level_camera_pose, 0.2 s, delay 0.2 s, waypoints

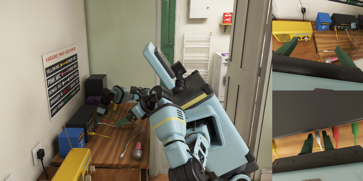R -268 668 1460, -36 93 1, 7 2 100, 28. L -54 415 952, -71 59 39, 42 -9 90, 110. Base. Camera 725, 0 29 96, 100 1 0
R433667615464593501507502600028 L487604488429559539542491590110 B500500500

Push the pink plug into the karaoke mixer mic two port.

R436662617464593501506502600034
